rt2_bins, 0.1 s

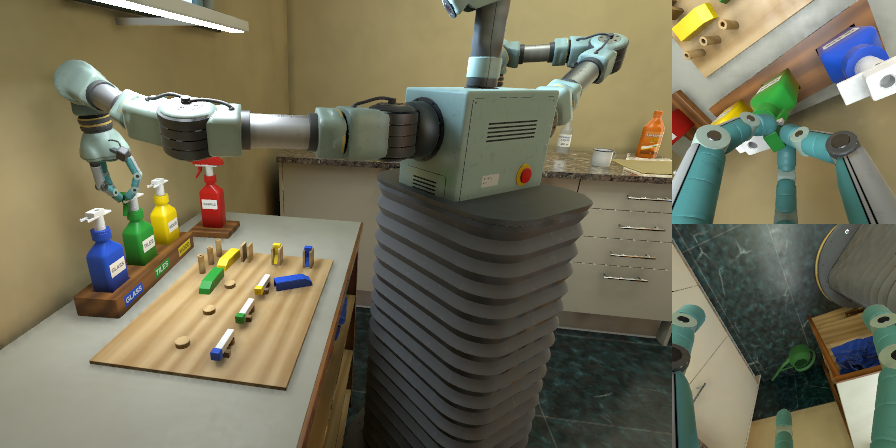R 306 -388 312, 0 0 -100, 0 100 0, 142, tips 0 -82 147, 71 41 147, -71 41 147. L 409 684 224, 10 -12 -99, -75 64 -15, 11, tips 0 5 144, 16 -7 146, -17 -6 145. Base. Camera -569 703 494, 80 -48 -36, -51 -86 2

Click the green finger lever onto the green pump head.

0 128 128 128 128 128 128 0 128 128 128 128 128 128 128 128 128 128 128 132 136 134 128 224 128 129 128 130 128 128 127 127 128 128 128 128
